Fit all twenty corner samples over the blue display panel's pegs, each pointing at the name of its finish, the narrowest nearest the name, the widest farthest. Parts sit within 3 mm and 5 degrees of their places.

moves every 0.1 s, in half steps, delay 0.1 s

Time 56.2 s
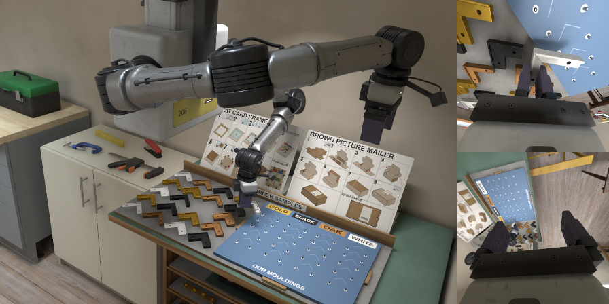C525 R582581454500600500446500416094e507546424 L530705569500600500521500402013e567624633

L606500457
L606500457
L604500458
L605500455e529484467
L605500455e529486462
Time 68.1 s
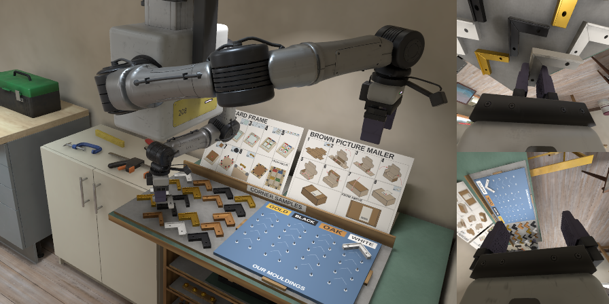C525 R582581454500600500446500416094e507546424 L453705572500600500522500402017e505654634

L607500467e572494494
L607500467e571492492
L607500467e571490490
L607500467e569488491
L609500467e568484489
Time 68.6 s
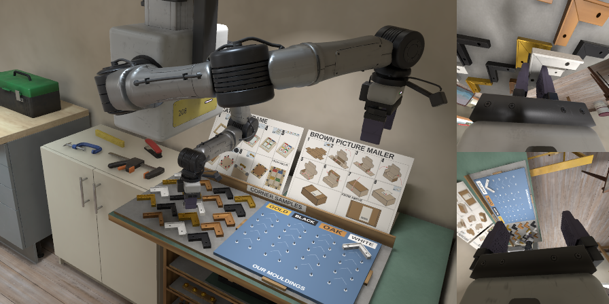C525 R582581453500600500446500416094e507546424 L481705564500600500522500402017e524653632

L609500467e566482488
L607500467e566480488
L607500467e561480487
L609502467e559478486
L607500467e556478485
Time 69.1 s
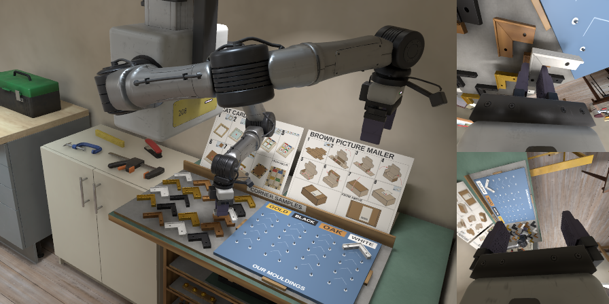C525 R582581454500600500446500416094e507546424 L509705555500600500522500402017e541648630

L607500467e554476484
L607500467e549478483
L609500467e546478480
L607500467e543480479
L607500467e541480477
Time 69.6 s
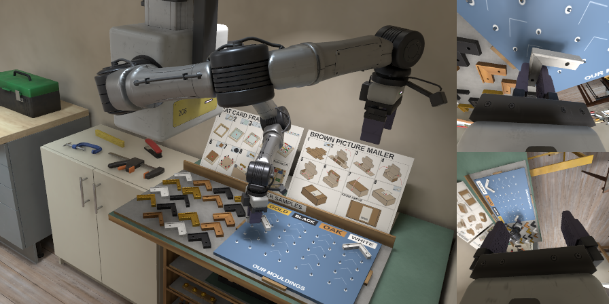C525 R582581454500600500446500416094e507546424 L537705547500600500522500402017e554642625

L607500467e538482474
L607500467e535484473
L607500467e534486469
L607500467
L607498467
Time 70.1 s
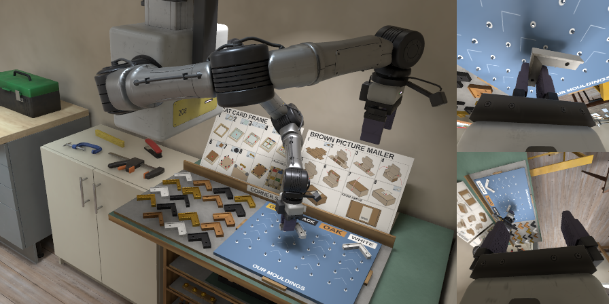C525 R582581454500600500446500416094e507546424 L565706539500600500522500402017e564638619

L605498466
L605500466
L607504467
L607508467
L600514470e524492441
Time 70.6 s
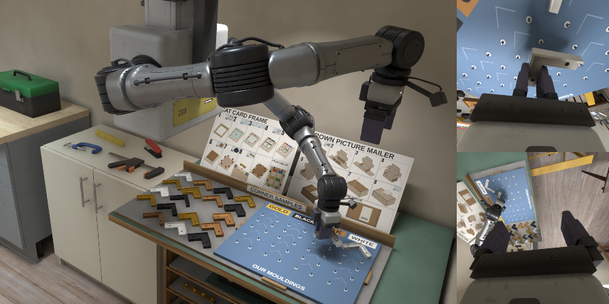C525 R582581454500600500446500416094e507546424 L593706531499600500522500402017e571636607

L588520474
L569522480
L545524484
L523520492
L508514497
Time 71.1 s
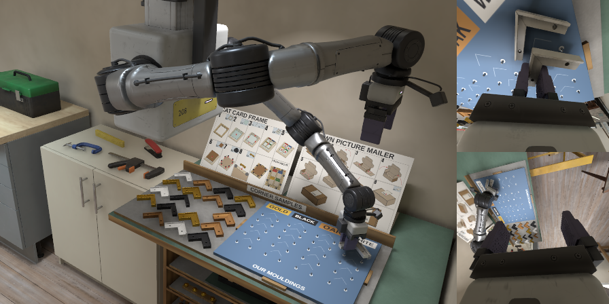C525 R582581454500600500446500416094e507546424 L611711525499600500522500402017e575635593

hold
L500504500
hold
L500500500
hold
hold
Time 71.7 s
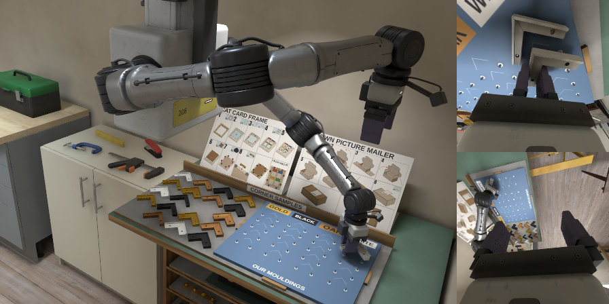C525 R582581454500600500446500416094e507546424 L612713525500600500522500402017e575636591

L498506501
L498512501
L498516501
L500516500
L500516500
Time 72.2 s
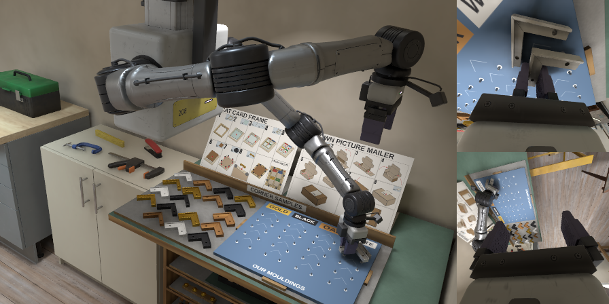C525 R582581453500600500446500416094e507546424 L612715525500600500522500402017e574637591

L500514500
L500514500
L502512499
hold
hold
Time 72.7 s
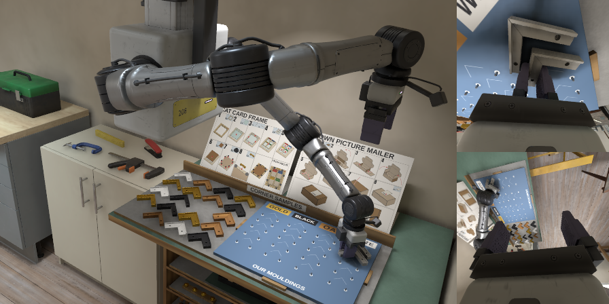C525 R582581454500600500446500416094e507546424 L612718525500600500522500402017e573638589

hold
L500500500500500500510
L500500500500500500504
hold
hold
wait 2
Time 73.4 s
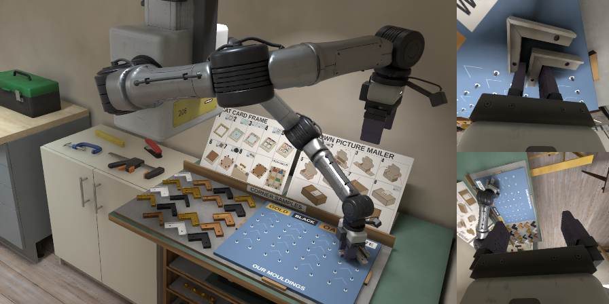C525 R582581454500600500446500416094e507546424 L612718525500600500522500402022e573638588

hold
hold
L500484500
L498466501
L496452506
L487450513
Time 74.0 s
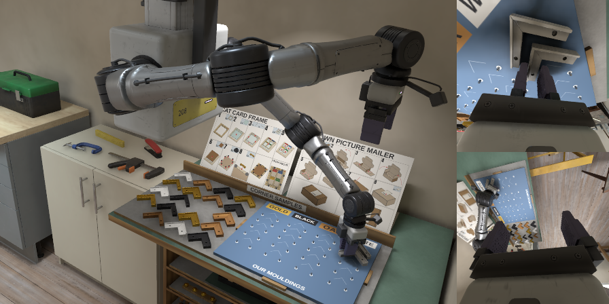C525 R582581453500600500446500416094e507546424 L611714525500600500522500402021e574637590

L466456529e507482557
L444466547501500502511
L425482564
L415494572
L409500574
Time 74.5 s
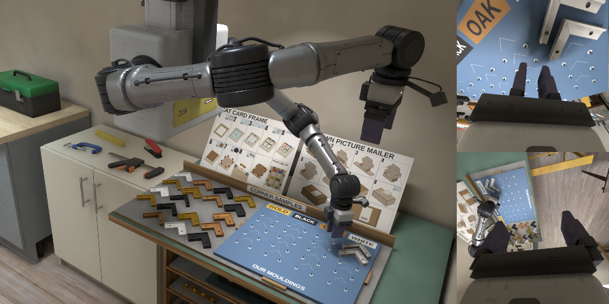C525 R582581454500600500446500416094e507546424 L599705536500600500522500402028e574633606

L410500576500500500500
L412500575e475476581
L412502575
L411502573
L409502574
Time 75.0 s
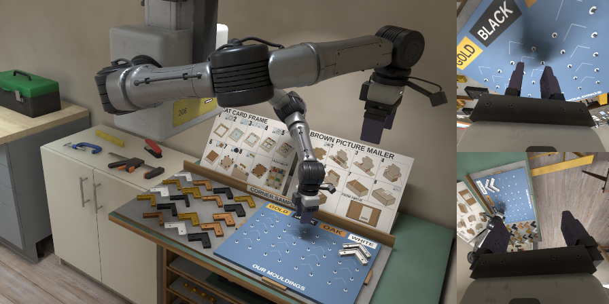C525 R582581454500600500446500416094e507546424 L576705555500600500522500402032e566629628

L410500576
L412500575
L411500573
L411502573
L412502575e476464546
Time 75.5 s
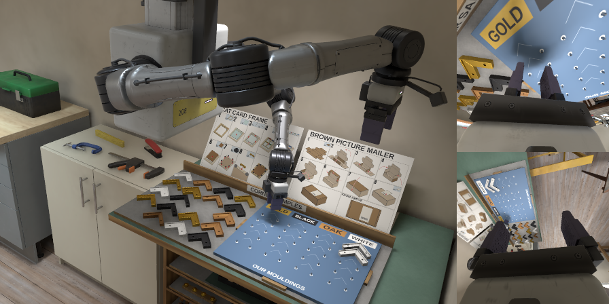C525 R582581454500600500446500416094e507546424 L552705574500600500522500402032e558622644

L412500575e478462541
L412500575
L411500573
L409500574
L411500573
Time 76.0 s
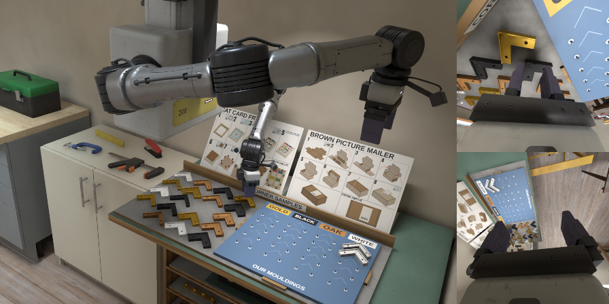C525 R582581454500600500446500416094e507546424 L529705593500600500522500402032e551613655

L412500575
L412500575
L410500576
L412500575
L411500573e474494515
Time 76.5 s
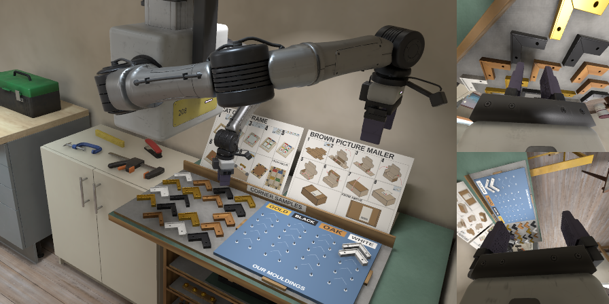C525 R582581454500600500446500416094e507546424 L505705612500600500522500402032e543607662

L411500573e471498514
L411502573e467502514
L410502576e462506513
L412506575
L413512572
